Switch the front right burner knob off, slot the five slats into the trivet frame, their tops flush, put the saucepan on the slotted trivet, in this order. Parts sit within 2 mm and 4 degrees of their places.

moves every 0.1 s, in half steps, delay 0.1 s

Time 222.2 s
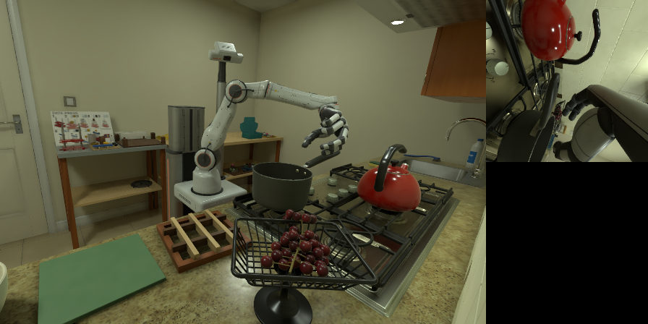C516 R565541451427548451555500417062t521525677i534608678m509609678r486557594l469556585e491496525

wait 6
R496498498
hold
hold
hold
R497516503500498500500
R498534504
R500542504500498500500
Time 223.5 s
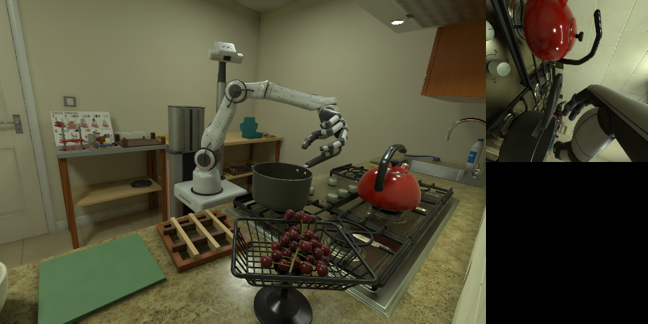C516 R565543451427548451556500417062t521525677i534608678m509609678r486557594l469556585e490496525

R500544504500498500500
R498538504
R497530501
R497524501
R497522501
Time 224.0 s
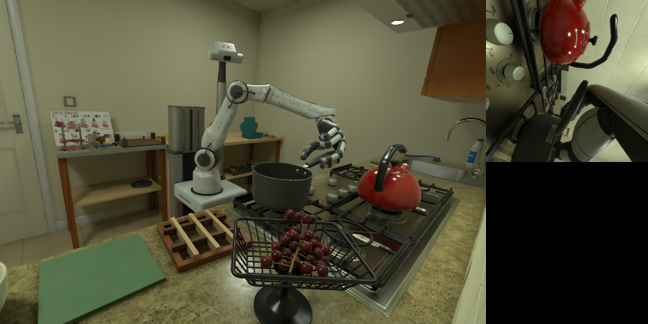C516 R566554452427547450557500418062t521525677i534608678m509609678r486557594l469556585e492497525

hold
R496502500
hold
hold
hold
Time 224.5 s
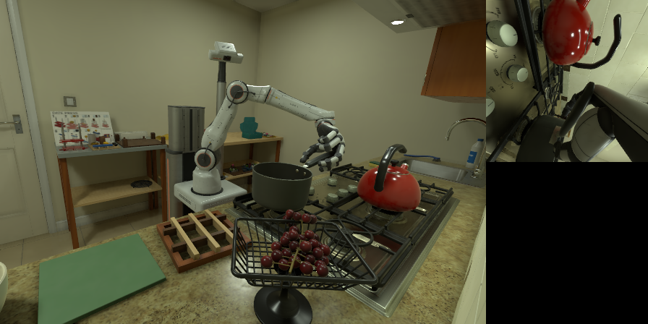C516 R566556452428548450557500418062t521525677i534608678m509609678r486557594l469556585e492497525

Rt500506500i500495500m500495500
R498500499
Ri500495500m500495500
Rt500504500i500496500m500495500
Rt500504500i500496500m500495500
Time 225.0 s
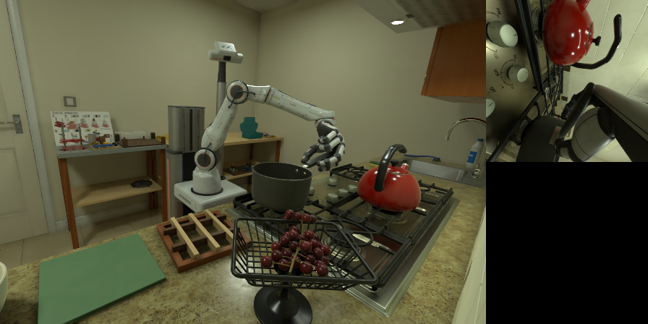C516 R566556452428548450557500418049t522531677i534602678m509602678r486557594l469556585e492497525

Rt500504500i500496500m500495500
Rt500505500i500496500m500495500
Rt500505500i500496500m500495500
Rt500505500i500496500m500495500
Rt500505500i500496500m500495500
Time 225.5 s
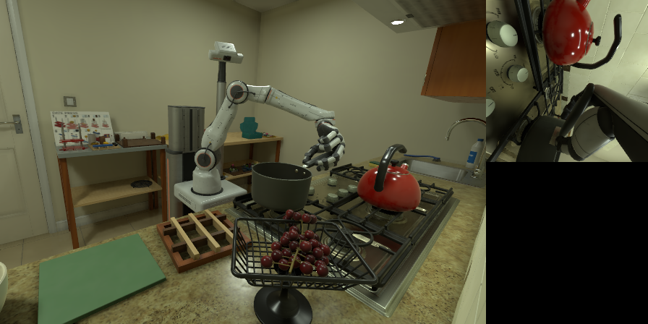C516 R566556452428548450557500418035t522538677i533596678m509594678r486557594l469556585e492497525

Rt500505500i500496500m500495500
Rt499505500i500496500m500495500
Rt499505500i500495500m501500500
Rt500505500i500495500
Rt500500499i500495500
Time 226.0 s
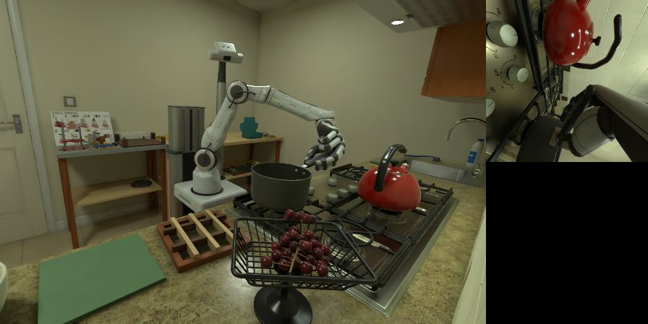C516 R566556452428548450557500418024t521544677i534589678m509591678r486557594l469556585e492497525

Ri500495500
Ri500495500
Ri500495500
Rt500499500i500495500
Ri500495500
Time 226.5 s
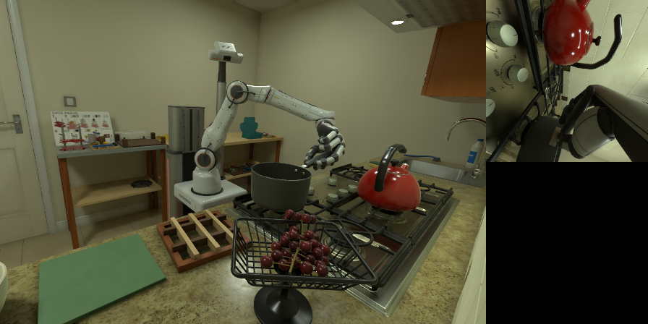C516 R566556452428548450557500418021t521544676i534581678m509591678r486557594l469556585e492497525

Ri500495500
Ri500494500
Rt501506499i499497499m499496499r500500499
Rt502517496i498492497m499491497r500500496l501500497
Rt502520495i498492496m499491497l501501496
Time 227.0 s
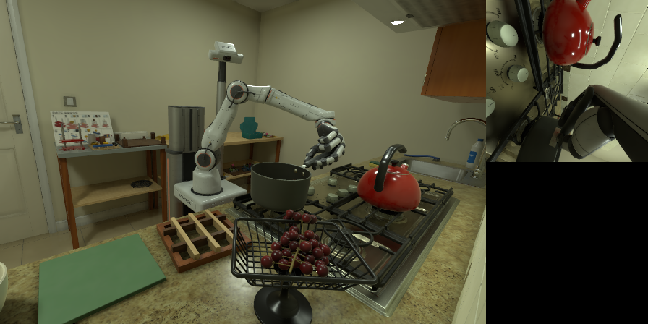C516 R566556452428548450557500418018t521544676i534576678m509589678r486557594l470556584e492497525

Rt502522493i498490495m500490496r500500496
Rt502525491i497490495m500488495r500500496l501501496
Rt503527490m499487494r500500496
Rt503530488i498491496m499484493r500501496l500501497
Rt503526491i498492497m499486494r500501496l500501497
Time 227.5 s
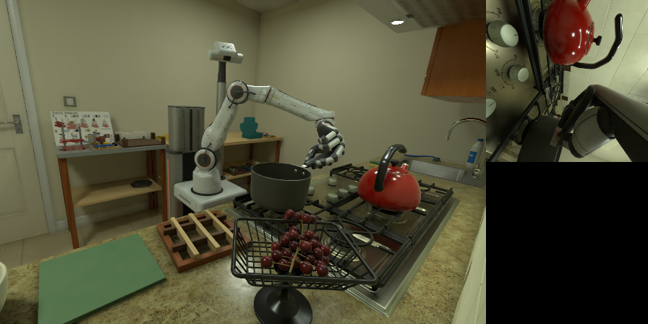C516 R566556452428548451556500417012t521547676i533572676m508589677r486557586l470558578e492497525

Ri498493497r500501496l500501497
Rr500501496l500501497
hold
Rr499501498l500501497
Rt503530489i498491497m500484493r499502498
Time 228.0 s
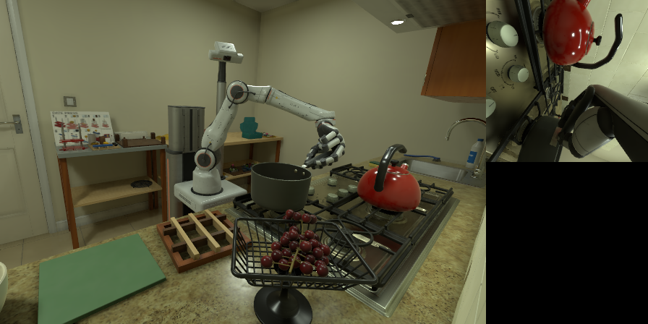C516 R566556452428549451556500417013t521547676i533573676m508589677r486559581l469559573e492497525

R498494499t504534487i497489496m500482492
Rt504538484i497487494m499480491r500502499
Rt503532488i498491496m499483493r500502499
Rt502530489i498492497m499484493
Rt503534487i497491496m499482492
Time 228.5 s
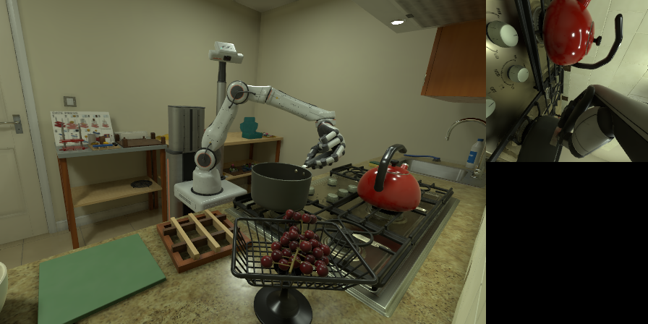C516 R566556452428548451556500417012t521547676i533572676m509589677r486561579l469560572e492497525

R497494501t503537484i497489495m499480491
R496486500497498503500i497488495
R496476500496498505500i497489495
R498466499493500506500
R498458499493500508500
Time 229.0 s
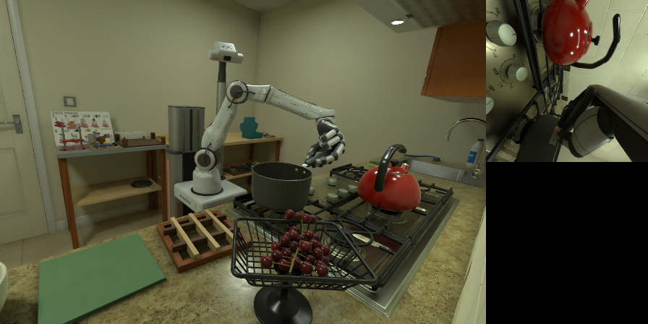C516 R566553452428549451556500417012t523548675i534573676m509589677r486561579l469560572e492497525

R498458499
R499462502
R499474502
hold
Rt500536485m499479490
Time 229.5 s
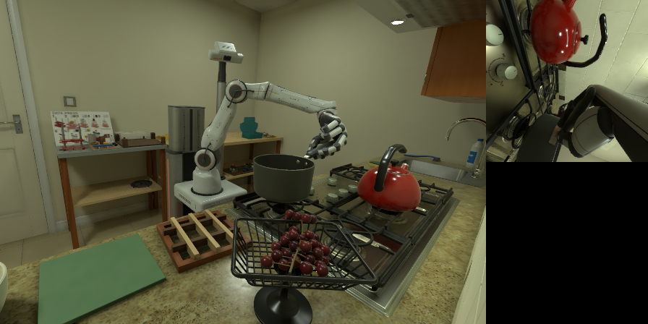C516 R566547452428549451557501418012t523548675i534573676m509589677r486561579l469560572e491496526

hold
hold
hold
R496494498
R494494498
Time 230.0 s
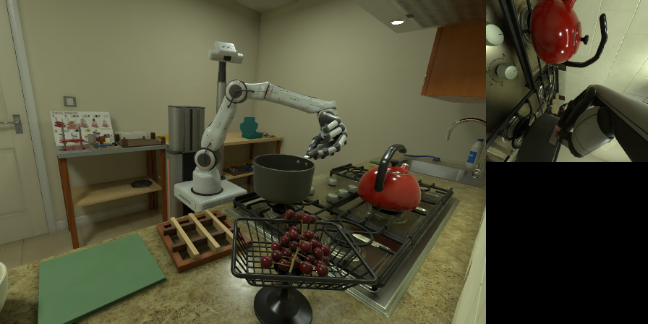C516 R566547452428549451557501418012t523548675i534573676m510590677r486561579l469560572e491496526

Rt499536485i496489496m498478490
hold
hold
R483494493
R468494483
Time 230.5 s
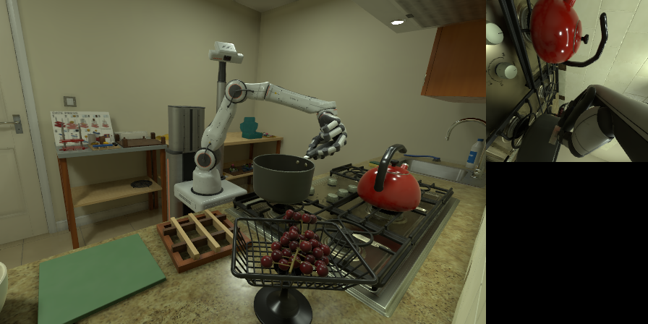C516 R566547451428549451557501418012t523548676i533574677m509589677r486561579l469560572e490496526

R450492469
R437494459491500511500
R427494451
R420494448
R416492446t498535484i497487494
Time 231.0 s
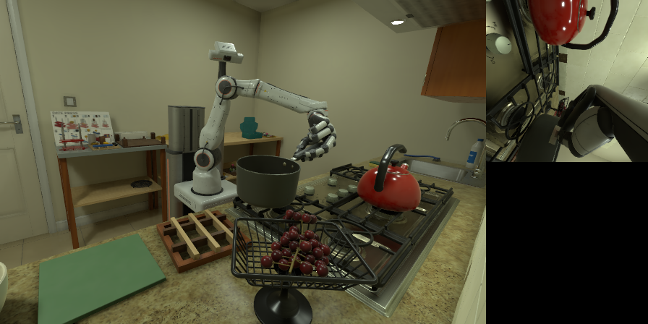C516 R548547439427548451557501418012t523548676i533575677m509589677r486561579l469560572e476492525

R416494446
R418494447
R416494446
R416492446t503535485i495483493m499481492
R416492446
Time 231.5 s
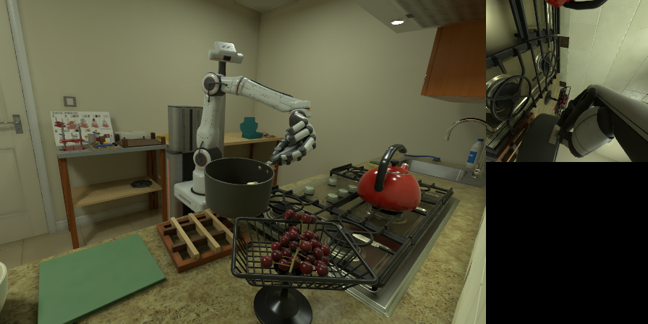C516 R525547424427548451557501418011t523549675i535574677m509589677r486561579l469560572e462490528

R422494449
R428496453
R443506464
R460518477
R480530490
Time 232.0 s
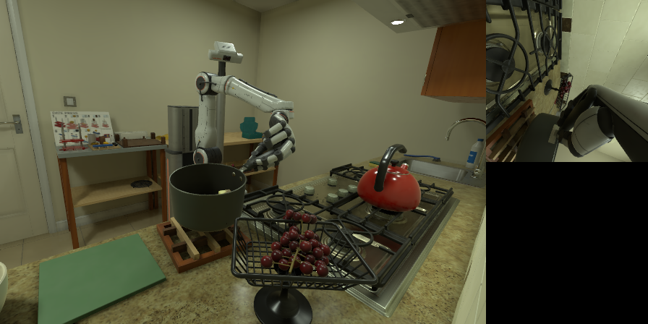C516 R509550413427548451557501418011t525549675i536574677m509589677r486561579l469560572e456489532

R493534497
R499532502
R499522502
R499514502
R499512502491500511500
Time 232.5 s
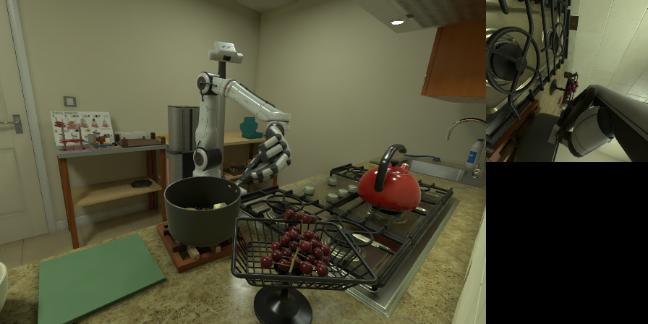C516 R507559412427547450557500418011t525549675i536574677m508588677r486561579l469560572e457489531

R499512502t499536484i493484492
R497510501
R497504501
hold
hold
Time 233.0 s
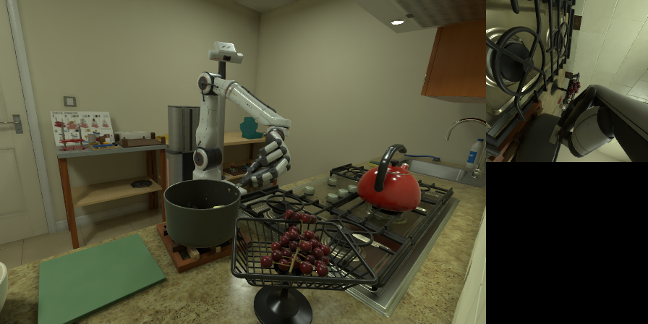C516 R508562412426545449557500418011t523549675i533575677m507589677r486561579l469560572e459489530

Rt500535485i496482492
hold
R496502498499500502500t499527490i496487494m501487495
Rt499509497i498497499m500495498
R497502501t499500500i500502501m499500500
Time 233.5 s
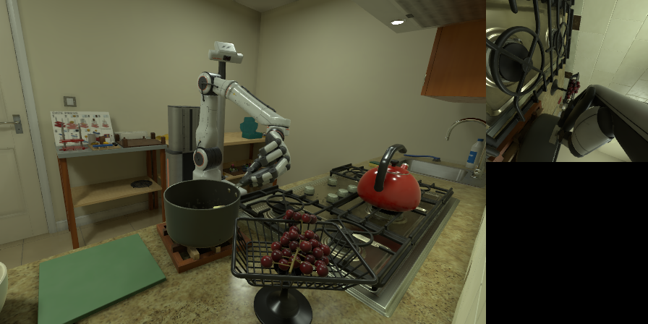C516 R507562412427546449557499418011t523549675i534573676m507589677r486561579l469560572e459489530

Rt500499500i500503501m500501501
Rt500499500i499502500m500502500
Rt500499500i499502500m500503500
Rt499495500i500507500m500506500r500499502l500499502
Rt498488500i502524501m501513500
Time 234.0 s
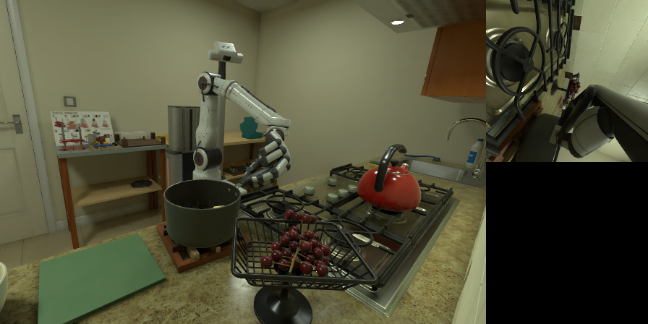C516 R508562412427545449557500418020t523545676i534580678m507593677r486561580l469559572e459489530

Rt498484500i500522499m502516500r500497508l501497507
Rt499486500i498525498m502514500r500498505l501498504
Rt500492501i498510500m501506501r500498509l501498508
Rt500496501i500503501m500500501r500499507
Rm500497500r500499506l501499506
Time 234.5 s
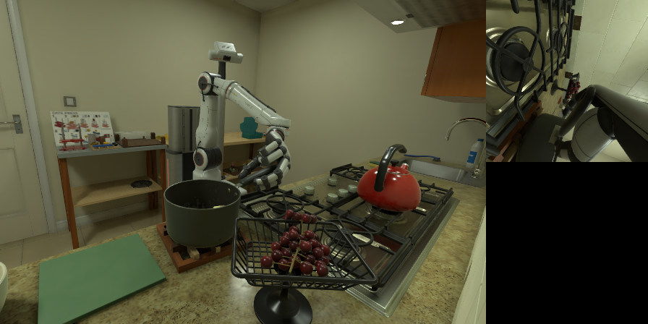C516 R507562412426545449557500418061t522527676i533609678m509610678r486558589l469556581e459489530

Rm500497500
Rm500498500
hold
hold
R496482498
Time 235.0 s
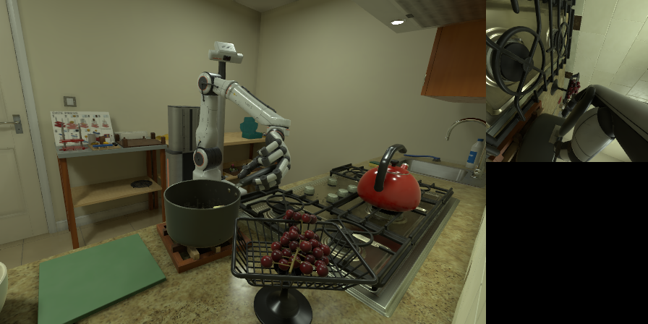C516 R507562412426545449557500418059t521527677i534606678m509607678r486557593l470555585e459489530

R498460499
R498444504
R503436510
R513430527
R524430547
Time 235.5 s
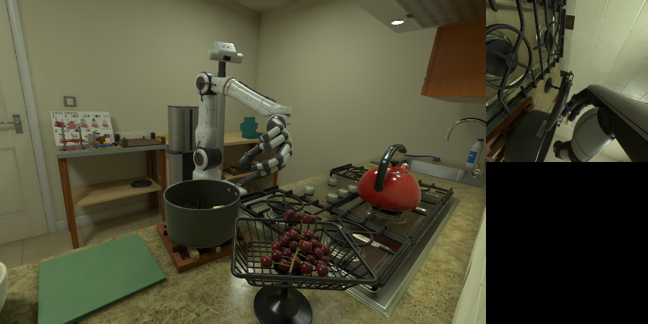C516 R508549414426544449557500418058t521527677i534606678m509607678r486557593l470555585e456489532

R530436558
R530442558
R524456547
R516472530
R507486516
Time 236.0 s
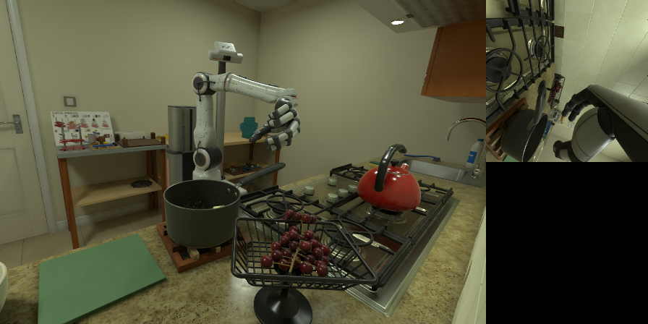C516 R516534428427544449557500418058t521527677i534606678m509607678r486557593l470555585e451490534

R500496504
hold
hold
hold
hold
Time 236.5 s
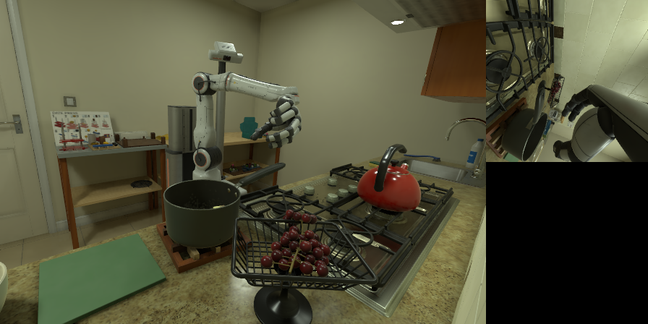C516 R516533429426544449557500418058t521527677i534606678m509607678r486557593l470555585e452490534

R500500500
R502502501
hold
hold
hold
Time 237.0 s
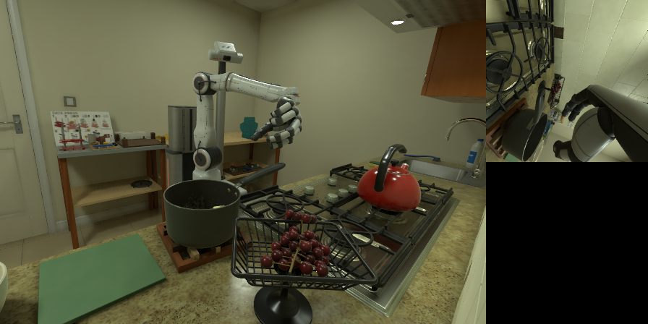C516 R517534429426544449557500418058t521527677i534606678m509607678r486557593l470555585e452490533

hold
hold
hold
hold
hold
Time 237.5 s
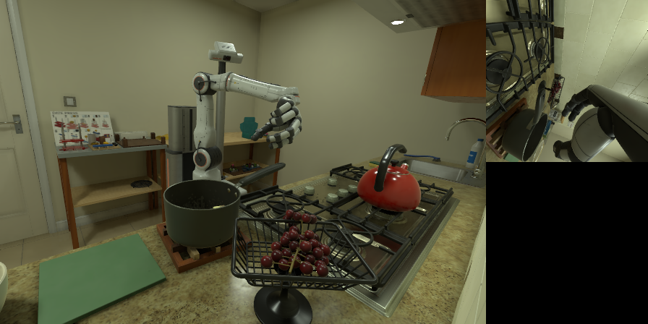C516 R517534429426544449557500418058t521527677i534606678m509607678r486557593l470555585e452490534

hold
hold
hold
hold
hold
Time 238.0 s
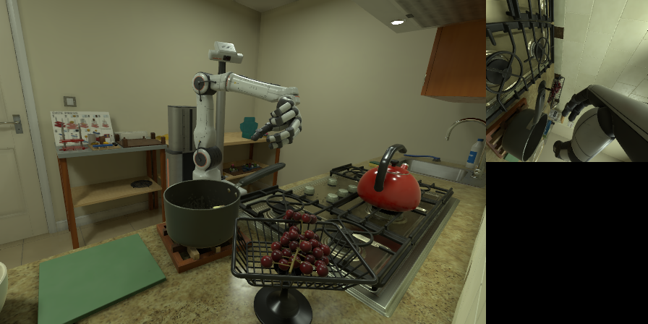C516 R517534429426544449557500418058t521527677i534606678m509607678r486557593l470555585e452490533

hold
hold
hold
hold
hold
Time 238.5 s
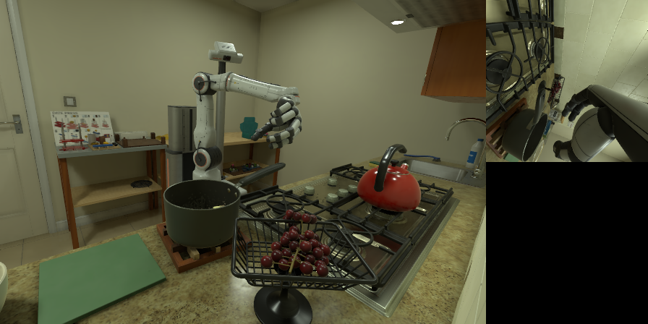C516 R517534429426544449557500418058t521527677i534606678m509607678r486557593l470555585e452490533

hold
hold
hold
hold
hold
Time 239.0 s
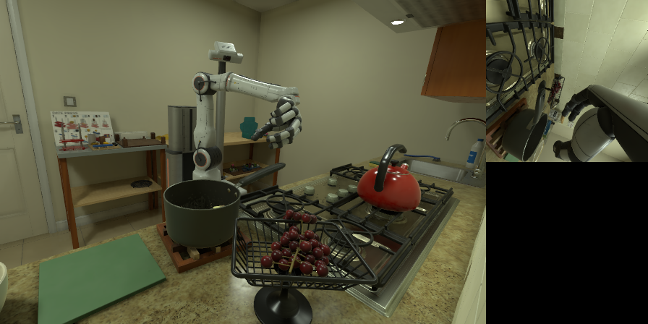C516 R517534429426544449557500418058t521527677i534606678m509607678r486557593l470555585e452490533

hold
hold
hold
hold
hold
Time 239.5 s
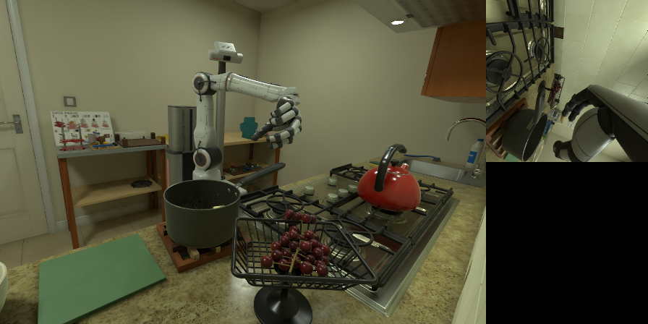C516 R517534429426544449557500418058t521527677i534606678m509607678r486557593l470555585e452490533

hold
hold
hold
hold
hold
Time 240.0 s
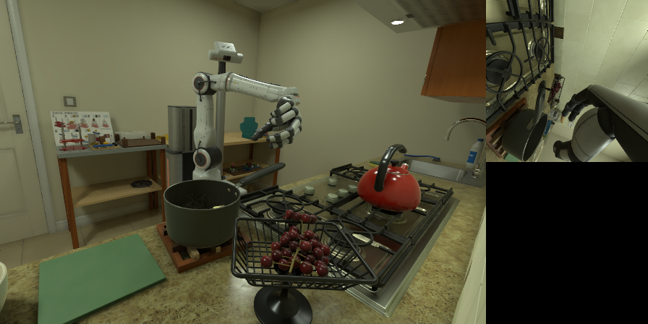C516 R517534429426544449557500418058t521527677i534606678m509607678r486557593l470555585e452490533

hold
hold
hold
hold
hold
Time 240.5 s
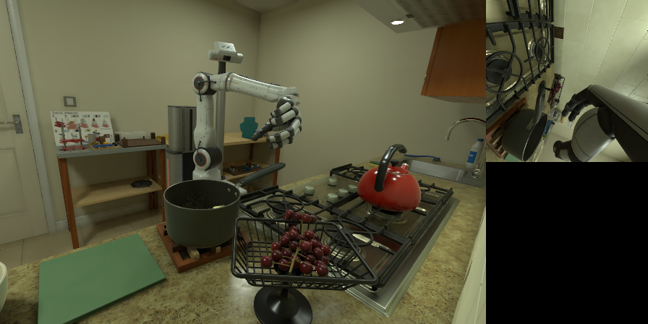C516 R517534429426544449557500418058t521527677i534606678m509607678r486557593l470555585e452490533

hold
hold
hold
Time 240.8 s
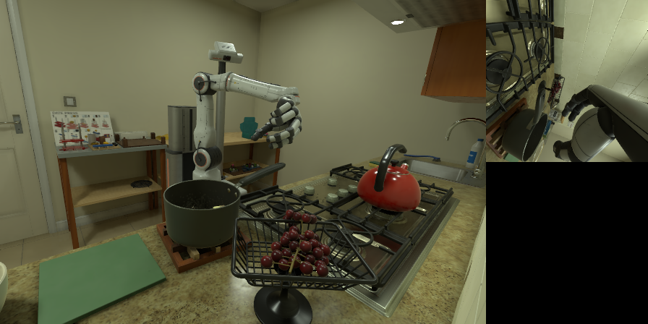C516 R517534429426544449557500418058t521527677i534606678m509607678r486557593l470555585e452490533

hold
hold
hold
hold
hold
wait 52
done
